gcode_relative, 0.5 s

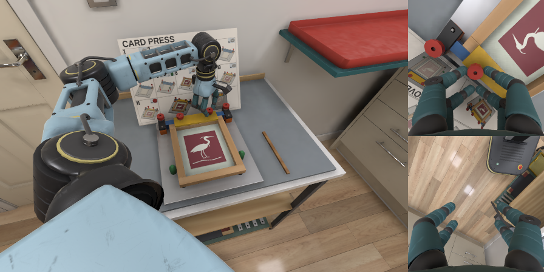R 336 -324 153, 0 0 -100, -13 99 0, 70, tips 19 -43 131, 19 43 131, -19 43 131, -19 -43 131. L 462 424 82, 0 0 -100, -97 -26 0, 26, tips 19 20 131, 19 -22 131, -19 -10 127, -19 7 127. Base. Head 46 50. Camera 106 56 534, 44 47 -77, 72 -69 0

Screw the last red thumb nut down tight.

T1 G91 G1 X0.0 Y0.0 Z0.0 A0.0 B0.0 C0.0 S69.9
T2 G91 G1 X-9.5 Y-15.9 Z0.3 A0.1 B0.0 C60.4 S32.2
T2 M100 (thumb) 0.0 1.4 0.0
T2 M100 (index) 0.0 -0.1 -0.1
T2 M100 (middle) 0.0 -11.2 3.6
T2 M100 (ring) 0.0 14.7 4.0
